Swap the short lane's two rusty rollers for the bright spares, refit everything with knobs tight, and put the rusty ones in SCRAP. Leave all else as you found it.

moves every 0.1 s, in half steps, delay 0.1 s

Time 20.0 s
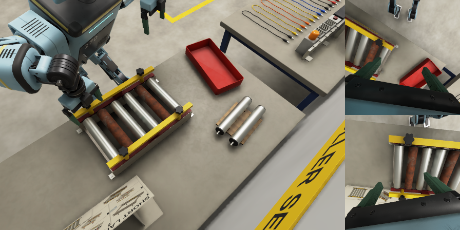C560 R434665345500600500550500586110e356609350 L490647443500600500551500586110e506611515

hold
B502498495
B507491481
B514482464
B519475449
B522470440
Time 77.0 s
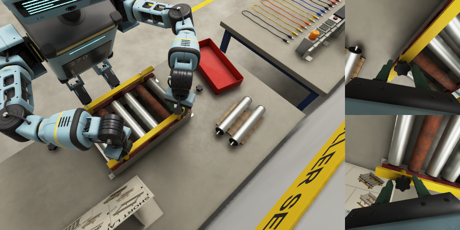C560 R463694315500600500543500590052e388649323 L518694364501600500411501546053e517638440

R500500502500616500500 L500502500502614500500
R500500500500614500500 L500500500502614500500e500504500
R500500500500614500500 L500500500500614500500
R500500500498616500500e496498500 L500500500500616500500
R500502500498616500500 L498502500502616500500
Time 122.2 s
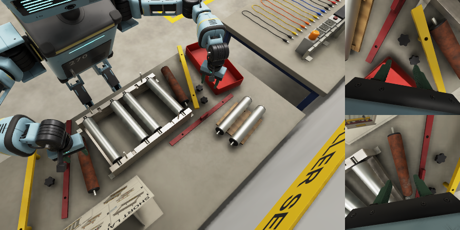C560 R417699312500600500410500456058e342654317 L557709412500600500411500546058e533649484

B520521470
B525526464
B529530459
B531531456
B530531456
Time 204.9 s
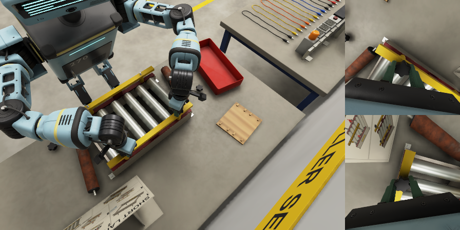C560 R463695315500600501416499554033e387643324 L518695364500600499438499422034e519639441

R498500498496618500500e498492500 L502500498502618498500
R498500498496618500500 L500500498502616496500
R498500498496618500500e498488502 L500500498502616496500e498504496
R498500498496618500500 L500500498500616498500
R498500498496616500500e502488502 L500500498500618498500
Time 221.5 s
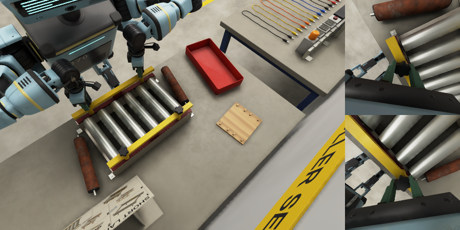C560 R417694368500600500522500402033e359644317 L472694416500600500507500400034e527631468

hold
R500502500500526500500 L500500500500526500500
R500502500500572500500 L500500500500572500500
R500502500500604500500e498482502 L500500500500604500500e504514500
R500502498500614500500 L500500500500612500500
R500502498500616500500 L500500500500614500500
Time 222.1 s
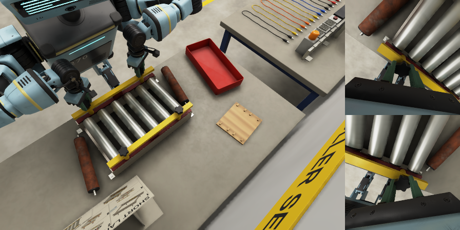C560 R417694368500600501456501410033e359641317 L472694416500600500443500418034e528634468

R500502498498616500500e498484504 L500500500502612500500e504512496
R500502498498618500500 L500500502502614500500
R500502498500616500500e496480504 L500500502500614500500
R500502496500614500500 L500500502502614500500
R498502496498616500500 L502500502502614500500e502512498
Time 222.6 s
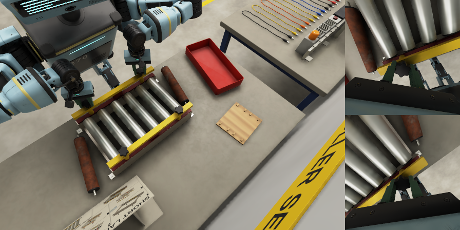C560 R417694368500600501400500497033e358637318 L472694416500600500401500511034e529639467

R498502496498618500500 L502500502500612500500
R498502496500616500500e494484504 L502500502500614498500
R498502496500616500500 L502500502500614498500
R498502496500616500500e496482506 L502500502500614498500e500514500
R498502498500616500500 L502500500500614498500
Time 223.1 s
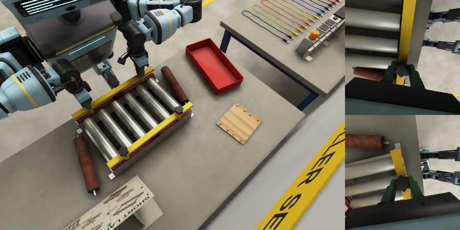C560 R417694368501600501451500587033e358632319 L471694416500600500462500593034e529643466

R496502498500616500500e494480506 L502500500500614498500
R496502498500616500500 L502500500500612498500
R496502498500616500500 L502500500500612498500e502512498
R496502498500616500500 L502500500500614498500
R496502498500616500500e498480508 L502500498500614500500e502512496
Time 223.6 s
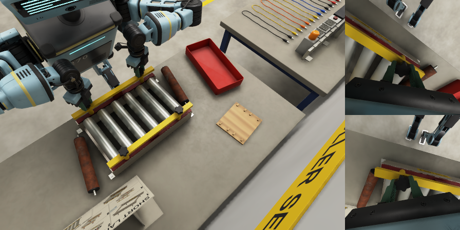C560 R417694368500600500555500584033e357628321 L471694416500600500563500578034e530647465

R496502498500616500500 L502500498500614500500
R498502500500616500500e498476510 L502500498498614500500e498512500
R498502500500616500500 L502500498498614500500
R498502500500616500500 L500500498500614500500
R498502500500590500500e498480508 L500500498500588500500e500508498
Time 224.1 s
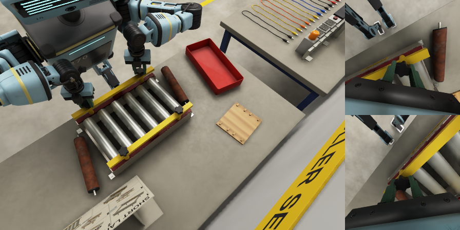C560 R417694368500600500600500490033e357622323 L472694416500600501598500482034e530651464

R498502500500544500500 L500500498498542500500
L500500498498510500500
hold
hold
R498502500500500500519 L500500498500500500519
hold
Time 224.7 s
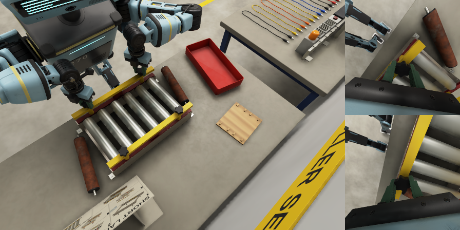C560 R417694368500600500596500471033e356620324 L472694416500600501593500463034e530651464

hold
hold
hold
hold
hold
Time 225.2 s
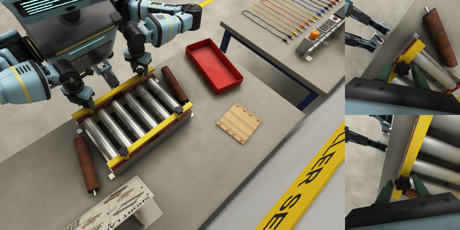C560 R417694368500600500596500471052e356620324 L472694416500600500593500463053e530651464

hold
R500500500500474500500 L500500500500474500500
R500500500500426500500 L500500500500428500500
R500500500500394500500e502520492 L500500500500394500500e500486506
R500500498500386500500 L500500500498386500500
R500500500500386500500 L500500500500386500500
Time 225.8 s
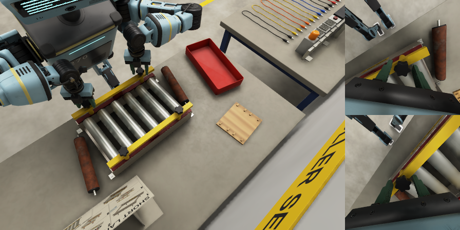C560 R417694368500600500596500528052e356624322 L472694416500600500598500520053e530649465

R500500500500386500500e502518494 L500500500500386500500e502484502
R502500500500384500500 L500500500500384500500
R500500500500386500500 L500500500500384500500
R500500500500384502500e504516494 L500500500500384500500e498482504
R500500500498384502500 L500500500500386500500
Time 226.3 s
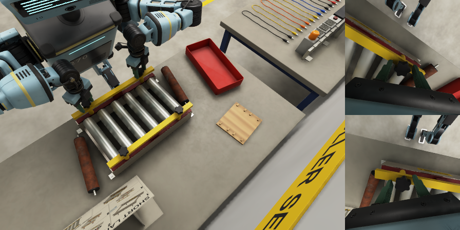C560 R417694367500600501520499598052e357630320 L472694416500600500528500596053e530645465

R500500500500384500500 L500500500500384500500
R500500500500386500500e500516496 L500500500500384500500e500484502
R500500500500386500500 L500498500500386500500
R500500500500384500500e502516496 L500500500500386500500
R500500500500384500500 L500500500498384500500
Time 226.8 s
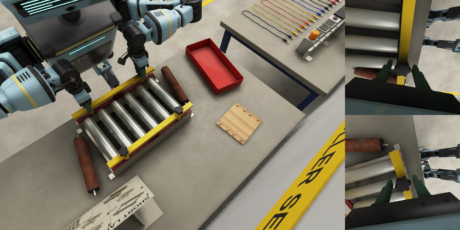C560 R417694368500600500422500563052e358635319 L472694416500600501428500569053e529641466

R500500500500386500500e502514496 L500500500500384498500e496480502
R500502500500386500500 L500500500500386500500
R500500500500384500500e504514498 L500500500500384500500e496480504
R500500500500384500500 L502500500500384500500
R500500500500384500500e506514500 L500500500500386500500
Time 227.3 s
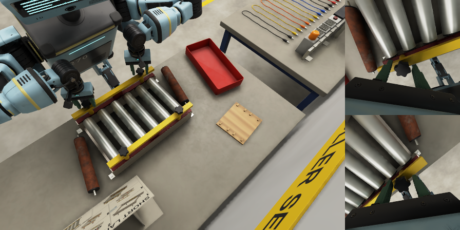C560 R417694367500600500408500460052e358639318 L472694416500600500406500467053e528636467

R500500500500386500500 L500500500500386500500
R500500500500386500500e504512498 L500500500500386500500e494480502
R500500500500384500500 L500500500500384500500
R500500500500384500500 L500500500500384498500
R500502500500410500471e500510498 L500500500500410500471
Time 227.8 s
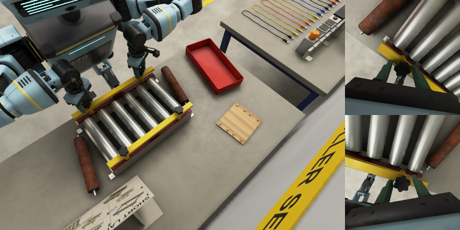C560 R417694367500600500493500400052e359644317 L472694416500600500485500401053e527632468

R500500500500458500500 L500500500500456500500
R500500502500490500500
hold
hold
hold
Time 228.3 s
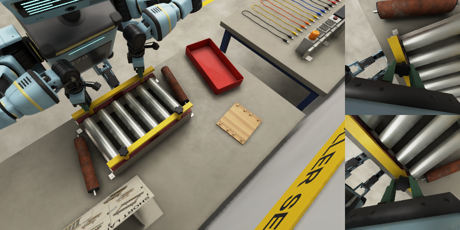C560 R417694368500600500523500403033e359644317 L472694416500600500515500401034e527631468

R500500500500526500500 L500500500500526500500e500498500
R500500500500572500500 L500500500500572500500
R500500500500604500500 L500500500500606500500
R500500498500612500500e498486502 L500500500500614500500e504514500
R500500498500614500500 L500500500500614500500
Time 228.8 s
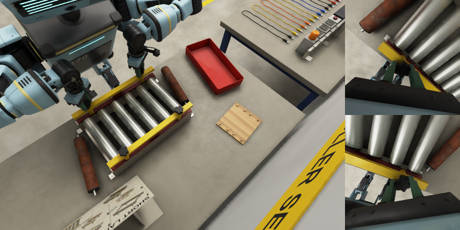C560 R417694368500600501457500410033e359641317 L472694416500600500449500414034e528634468

R500500498500614500500e496482504 L500500500500614500500
R500500498498614500500 L500500502500616500500
R500500496498614500500 L500500502500616500500e502514498
R500500496500616500500 L500500502500616500500
R500500496498616500500e498482504 L500500502500616500500
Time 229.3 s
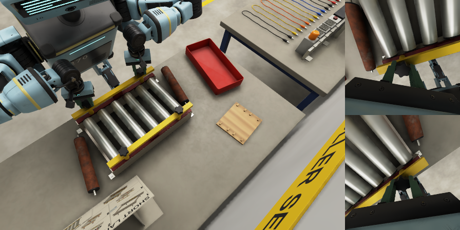C560 R417694368500600501400500495033e358637318 L472694416500600500400500505034e529639467

R498500496498616500500 L502500502500616500500
R498500496500614500500e496482506 L502500502500614500500e500512500
R498500496498614500500 L502500502500614500500
R498500496498616500500 L502500502500616498500
R496500496500616500500e496482508 L502500502500616498500e502514498
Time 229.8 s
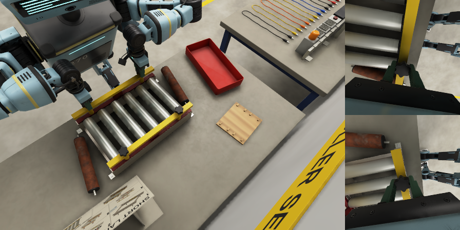C560 R417694368501600501449500586033e358633319 L471694416500600500458500591034e529643466

R496500496500614500500 L502500500500614500500
R496500498498614500500 L504500500500616498500
R496500498500614500500e498478508 L504500500500616498500e504510496
R496500498500616500500 L504500500500616500500
R496500498500614500500 L502500498500614500500
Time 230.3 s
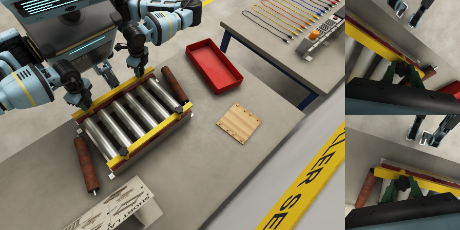C560 R417694368501600500552499585033e357628321 L471694416500600500561500579034e530647465

R496500498500614500500e498478510 L502500498500614500500e502512496
R496500500500614500500 L502500498500614500500
R498500500500616500500 L502500498500616500500
R498500500500614500500e498478510 L502500498500616500500e500510498
R498500500500588500500 L500500498500590500500
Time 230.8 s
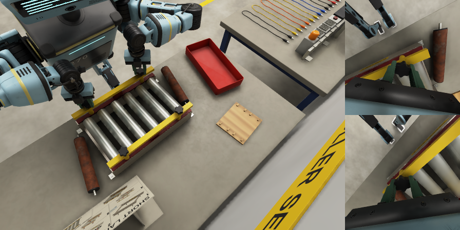C560 R417694368500600500600500494033e357622323 L472694416500600500598500482034e530651464

R498500500500544500500 L500500498500544500500
hold
hold
R498500500500498500519 L500500498500498500519
hold
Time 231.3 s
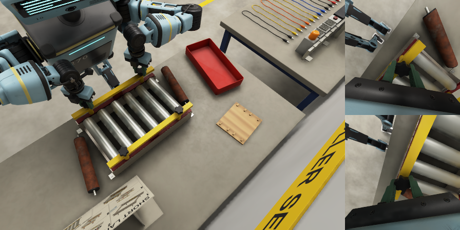C560 R417694368500600500597500475040e357621323 L472694416500600500593500464039e530651464

hold
hold
R502500500500492500500 L500500500500492500500
R502500500500452500500 L500500500500452500500
R500500500500408500500e502514494 L500500500500408500500e500488504
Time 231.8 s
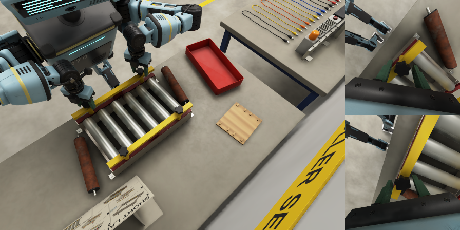C560 R417694368500600500600500491052e357623323 L472694416500600500598500479053e530651464

R500500500500390500500 L500500500500388500500
R500500500500386500500 L500500500500384500500
R500502500500384502500e502520492 L500500500500384500500e498484506
R500500500500384500500 L500500500500386500500
R500498500500384500500e500516494 L500500500500384500500
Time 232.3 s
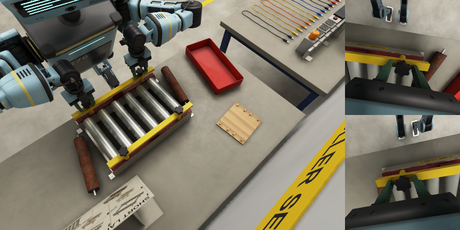C560 R417694368500600500556499583052e357628321 L472694416500600500566500576053e530647465

R500500500500384500500 L500500500500384500500
R500500500500384500500 L500498500500384500500e500484504
R500502500500386500500 L500500500500386500500
R500500500498386500500e504514496 L500500500500386500500e498482504
R500500500500384500500 L500500500500384500500
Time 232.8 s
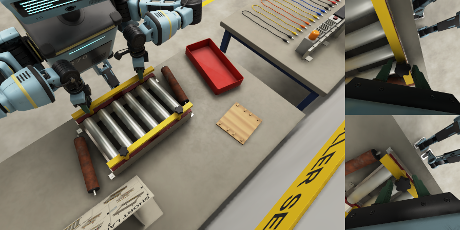C560 R417694367501600500452500588052e357633319 L472694416500600500463500593053e529643466

R500500500500384502500e500514494 L500500500500384498500
R500500500500386500500 L500500500500386500500e496482502
R500500500500384500500 L500500500500384500500
R500500500500384500500 L502500500500384500500
R500502500500384500500e504514498 L500500500500384500500e496482504
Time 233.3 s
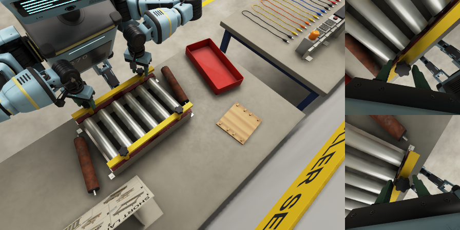C560 R417694368500600501400500498052e358638318 L472694416500600500400500510053e529639467

R500500500500386500500 L500500500500386500500
R500498502500386500500 L500498500500386498500
R500500500500384500500e504512498 L500500500500384498500e498484502
R500502500500384500500 L500500500500384500500
R500500500500384500500 L500500500498384500500e494478504
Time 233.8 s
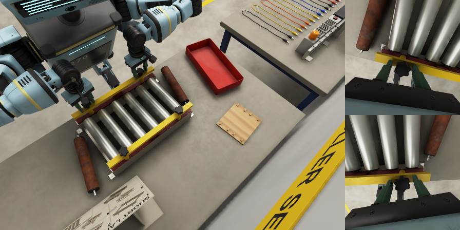C560 R417694368500600500456500410052e359642317 L472694416500600500445500416053e528635467

R500500500500384500500 L500500500498384500500
R500500500500394500471e502512498 L500500500500394500471
R500500500500434500500 L500500500500434500500
hold
R500500500500496500500
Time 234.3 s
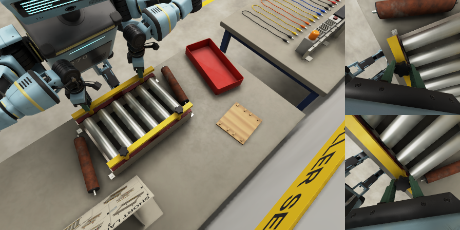C560 R417694368500600500527500404033e359644317 L472694416500600500515500401034e527631468

R500500500500508500500 L500500500500508500500
R500500500500550500500 L500500500500548500500
R500500500500592500500e496486502 L500500500500592500500e502512498
R500500498500610500500 L500500500502612500500
R500500498500614500500e494482502 L500500500502614500500
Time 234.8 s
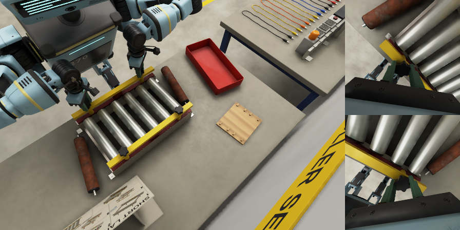C560 R417694368500600500471500404033e359642317 L472694416500600500459500409034e528634468

R500500498500616500500 L500500500502614500500
R500500498500616500500 L500500500502616500500e504512498
R500500498500616500500 L500500502502616500500
R500500498498616500500e496482502 L500500502502616500500
R500500498498616500500 L500500502502616498500
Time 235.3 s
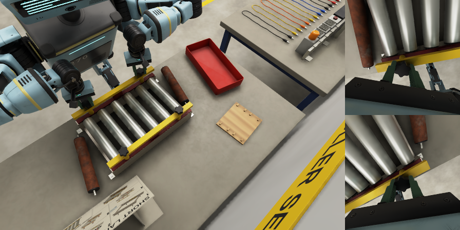C560 R417694368500600501402500481033e358638318 L472694416500600500400500494034e529638467

R498500498498616500500e496482504 L502500502500616498500e502512496
R498500498498616500500 L502500502500616498500
R498500498498614500500e496480504 L502500502500614498500
R498500498498616500500 L502500502500614498500
R498500498498616500500e496482504 L502500500500616498500e502510498
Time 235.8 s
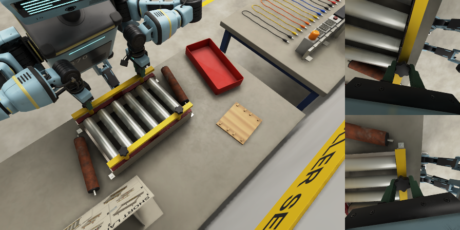C560 R417694368500600501438500579033e358634319 L471694416499600500448500585034e529643466

R498500498498614500500 L502500500500616498500
R498500498498614500500e496480504 L502500500500614498500
R498500498498616500500 L502500500500616498500
R498500498500616500500e498478508 L502500500500616500500e504512498
R498500498500616500500 L502500500498616500500
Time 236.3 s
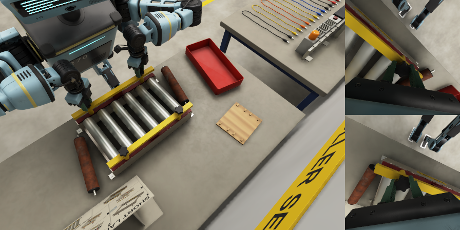C560 R417694368501600501531499595033e357630320 L471694416500600501542500591034e530646465

R498500498500616500500 L502500498498616500500
R498500498500614500500e498478508 L502500498498614500500e502510496
R498500498500616500500 L502500498498614500500
R498500498500614500500 L502500498498614500500
R498500498500608500500e498478510 L500500498500608500500e502510498
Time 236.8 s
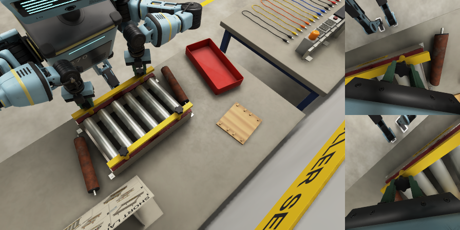C560 R417695368500600500600499506033e357624322 L472695416500600500600500494034e530651464

R498500498500568500500 L500500498500568500500
R498500498500524500500
L500500498500504500500
hold
hold
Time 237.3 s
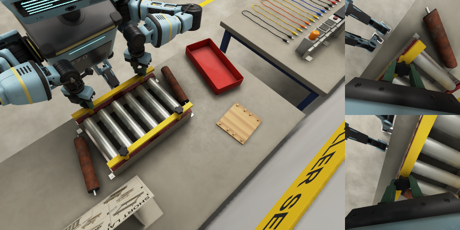C560 R417695368500600500597500475033e357622323 L472695416501600500593500464034e530651464

R498500498500498500519 L500500498500500500519
hold
hold
hold
hold
